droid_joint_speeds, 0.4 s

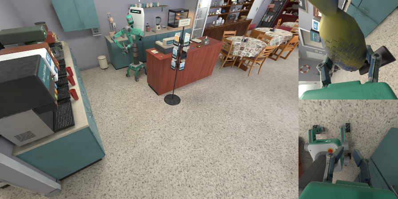R joints 80 9 23 117 -148 -42 -22, 221 -196 621, 0 0 -100, -26 -96 0, 28. L joints 123 -15 18 138 -157 -95 -52, 471 169 983, 97 0 -23, -18 -62 -76, 83. Torso joints 347. Base. Camera 2291 2331 2044, -56 -46 -68, -63 78 -1

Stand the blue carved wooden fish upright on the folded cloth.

[0.00, -0.01, 0.00, 0.00, 0.01, 0.00, 0.00, 0.76, 0.00, 0.00, -0.01, 0.00, -0.01, 0.00, 0.00, 0.37, 0.000, 0.305, 0.008, 0.340]
